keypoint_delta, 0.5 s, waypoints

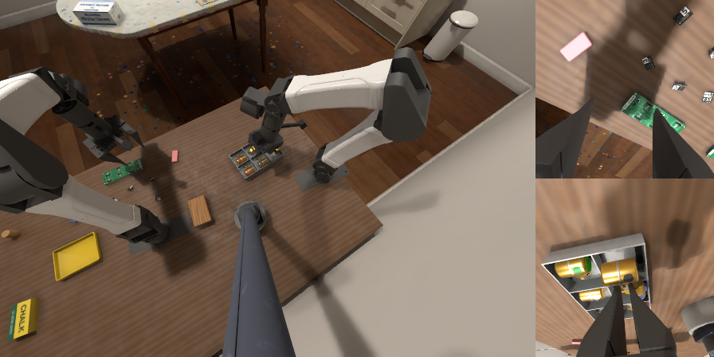R 10 572 333, -26 95 -18, 58 1 -82, 11. L -448 527 290, 3 100 -2, -61 0 -79, 75. Camera 619, 0 93 36, 100 0 0

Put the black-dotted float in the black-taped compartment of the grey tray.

R501524500503500495497500503 L500500500500500500500500500
